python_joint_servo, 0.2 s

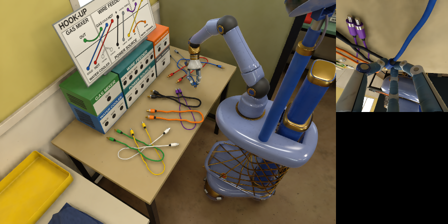R joints 17 40 -6 99 21 70 109, 435 -70 863, -30 42 -86, -81 -59 -1, 9, tips 0 -18 149, 6 9 146, -4 9 146. Torso joints 500. Base. Camera -33 956 1911, 36 -53 -76, -85 -52 -4
arm.servo_j([0.295, 0.690, -0.103, 1.731, 0.368, 1.222, 1.904])
arm.gripper.move(0.009)
arm.move_thumb(0.000, -0.018, 0.149)
arm.move_index(0.006, 0.009, 0.146)
arm.move_middle(-0.004, 0.009, 0.146)
torso.move(0.500)
base.move(0.000, 0.000, 0.000)

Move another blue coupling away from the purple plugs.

arm.servo_j([0.293, 0.681, -0.105, 1.727, 0.365, 1.240, 1.910])
arm.gripper.move(0.041)
arm.move_thumb(0.000, 0.021, 0.123)
arm.move_index(-0.027, -0.016, 0.111)
arm.move_middle(0.029, -0.017, 0.110)
